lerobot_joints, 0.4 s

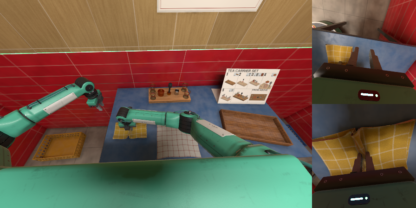R joints 49 -7 -86 71 -132 85 77, 461 177 13, 0 0 -100, 2 -100 0, 10. L joints 52 57 -63 98 69 -86 -52, 572 366 155, 1 -1 -100, 100 0 1, 30. Torso joints 829. Base. Camera 129 0 752, 60 -3 -80, -4 -100 0
{"right_j1.pos": 48.6, "right_j2.pos": -7.0, "right_j3.pos": -85.7, "right_j4.pos": 70.7, "right_j5.pos": -132.0, "right_j6.pos": 84.8, "right_j7.pos": 77.0, "right_grip.pos": 9, "left_j1.pos": 52.2, "left_j2.pos": 56.7, "left_j3.pos": -63.3, "left_j4.pos": 98.4, "left_j5.pos": 69.2, "left_j6.pos": -86.0, "left_j7.pos": -52.3, "left_grip.pos": 27, "t1.pos": 829.2, "forward.pos": 0.0, "left.pos": 0.0, "turn_left.pos": 0.0}

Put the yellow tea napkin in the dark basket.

{"right_j1.pos": 49.8, "right_j2.pos": -6.5, "right_j3.pos": -85.0, "right_j4.pos": 73.6, "right_j5.pos": -131.1, "right_j6.pos": 87.2, "right_j7.pos": 78.1, "right_grip.pos": 4, "left_j1.pos": 52.2, "left_j2.pos": 56.7, "left_j3.pos": -63.3, "left_j4.pos": 98.5, "left_j5.pos": 69.2, "left_j6.pos": -86.1, "left_j7.pos": -52.2, "left_grip.pos": 27, "t1.pos": 829.1, "forward.pos": -0.2, "left.pos": 0.1, "turn_left.pos": 0.0}
